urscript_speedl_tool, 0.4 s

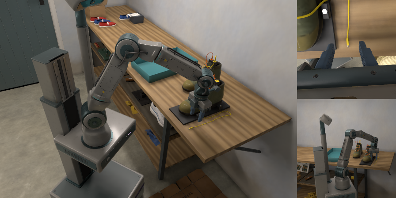R 264 739 801, 0 100 1, 50 1 -86, 48. Base. Camera 820, 2 62 78, 100 -4 0

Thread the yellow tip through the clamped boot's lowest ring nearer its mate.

speedl(in_tool([-0.005, 0.004, 0.074, 0.00, 0.00, 0.00]), a=5)
rq_move(143)
set_base([0.000, 0.000, 0.000])
